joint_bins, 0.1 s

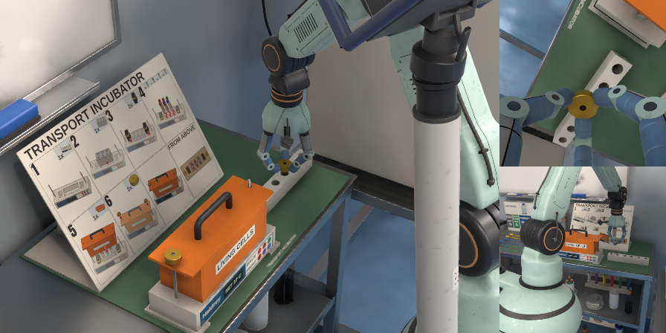R joints 12 18 110 2 42 -24, 426 -94 921, 1 -1 -100, 98 20 0, 22, tips 0 -19 146, 17 10 146, -16 10 146. Torso joints 243. Base. Camera -389 910 1884, 54 -59 -60, -74 -67 0

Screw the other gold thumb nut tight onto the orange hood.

124 125 129 127 130 100 13 128 128 128 128 128 128 128 128 128 128 128 128 128
